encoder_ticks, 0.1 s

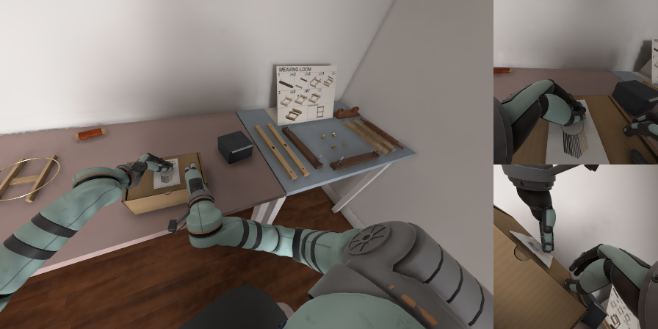R joints 25 19 -41 123 -22 -94 89, 518 -121 100, 70 -17 -69, 67 -17 72, 15, tips 13 28 103, 18 55 105, 4 56 105. L joints 61 29 -48 90 54 -47 92, 592 -71 102, -4 -79 -61, -100 6 -1, 0, tips 12 -33 104, 18 -40 105, 4 -41 104. Torso joints 192. Base. Camera 174 -48 531, 52 -44 -73, -55 -83 11
2336,2268,1578,3447,1802,973,3056,15,13,28,103,18,55,105,4,56,105,2738,2378,1499,3078,2664,1515,3096,0,12,-33,104,18,-40,105,4,-41,104,192,0,0,2048

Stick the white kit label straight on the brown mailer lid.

2337,2269,1578,3442,1801,976,3058,28,13,14,106,18,55,105,4,56,106,2706,2382,1503,3135,2635,1483,3134,0,13,-36,103,19,-40,105,3,-40,105,192,0,0,2048
